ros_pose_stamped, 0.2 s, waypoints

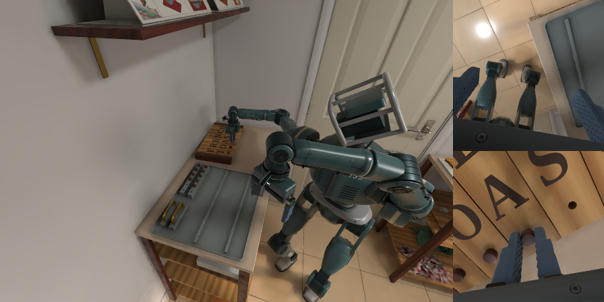R 71 -703 64, 0 -1 -100, -95 -30 0, 16. L 479 -33 359, 0 0 -100, 0 -100 0, 110. Base. Camera 814 200 854, -48 -63 -60, -79 61 -1
right_pose: {position: {x: 0.0706, y: -0.7026, z: 0.0639}, orientation: {x: 0.806, y: -0.592, z: 0.002, w: 0.004}}
right_gripper: {position: 0.0160}
left_pose: {position: {x: 0.4795, y: -0.0331, z: 0.3592}, orientation: {x: 1.000, y: 0.001, z: 0.000, w: 0.001}}
left_gripper: {position: 0.1100}
base: {forward: 0.0000, left: 0.0000, turn_left: 0.000}

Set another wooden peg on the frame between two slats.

right_pose: {position: {x: 0.0706, y: -0.7027, z: 0.0608}, orientation: {x: 0.806, y: -0.592, z: 0.002, w: 0.004}}
right_gripper: {position: 0.0310}
left_pose: {position: {x: 0.4796, y: -0.0339, z: 0.3593}, orientation: {x: 1.000, y: 0.001, z: 0.000, w: 0.000}}
base: {forward: -0.0002, left: -0.0001, turn_left: 0.000}
